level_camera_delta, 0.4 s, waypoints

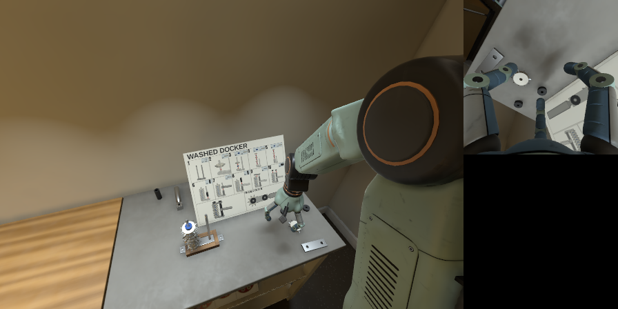R 188 586 357, -2 100 -1, -53 0 85, 85, tips 0 -50 146, 44 25 146, -44 25 146. Base. Camera 1534, 0 63 78, 100 0 0

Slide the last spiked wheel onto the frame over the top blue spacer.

R569553508500492498499t500501500i500500500m500500500 B500500500
